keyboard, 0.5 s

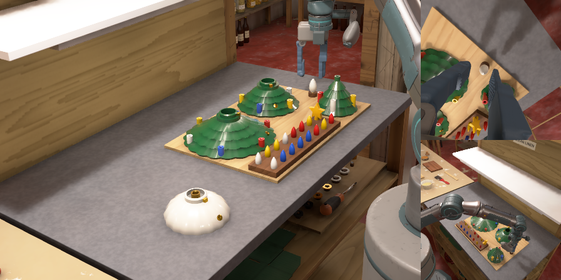R 280 611 1619, 1 100 0, 98 -1 -22, 40. Camera 690, -3 45 89, 100 6 0

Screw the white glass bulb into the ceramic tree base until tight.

> a3 r1 s2
